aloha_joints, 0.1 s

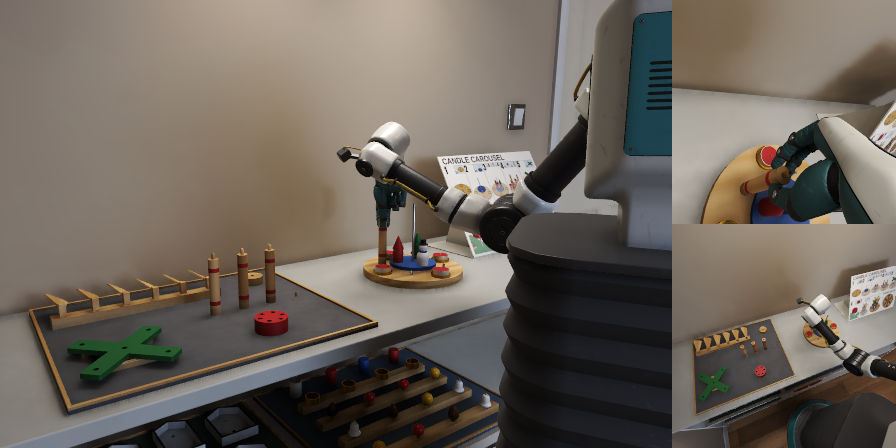R joints 30 13 88 -22 -102 59, 510 -411 947, -1 1 -100, 31 -95 -1, 13, tips 15 33 124, 24 61 125, 7 60 125, -10 40 58, -21 40 53. Torso joints 377. Base. Camera 68 797 1205, 42 -89 -20, -90 -43 0
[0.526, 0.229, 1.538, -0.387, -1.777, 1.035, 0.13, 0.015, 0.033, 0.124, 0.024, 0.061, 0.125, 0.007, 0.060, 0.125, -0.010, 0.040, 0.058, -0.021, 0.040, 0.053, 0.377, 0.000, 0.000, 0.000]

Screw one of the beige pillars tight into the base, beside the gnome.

[0.574, 0.193, 1.453, -0.487, -1.830, 1.166, 0.00, 0.015, 0.036, 0.124, 0.024, 0.060, 0.125, 0.007, 0.059, 0.125, -0.010, 0.040, 0.059, -0.020, 0.040, 0.053, 0.377, 0.000, 0.000, 0.000]
